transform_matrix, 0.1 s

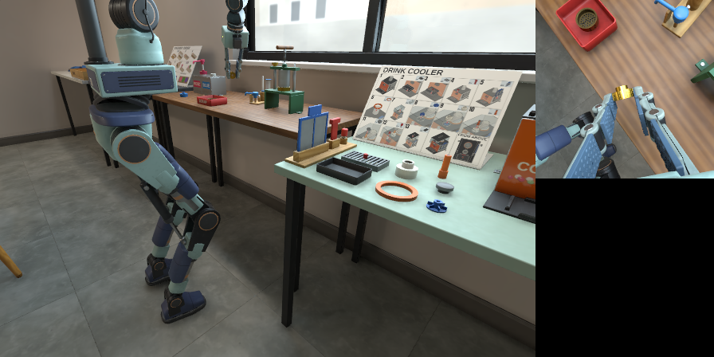R 415 98 948, 12 42 -90, 97 -26 1, 27. Base. Camera -204 -1028 1036, 53 74 -42, 81 -58 0
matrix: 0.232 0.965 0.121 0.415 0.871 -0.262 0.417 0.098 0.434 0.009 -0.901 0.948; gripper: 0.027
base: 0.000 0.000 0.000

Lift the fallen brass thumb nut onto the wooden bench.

matrix: 0.193 0.965 0.177 0.433 0.907 -0.244 0.344 0.084 0.375 0.094 -0.922 0.932; gripper: 0.000
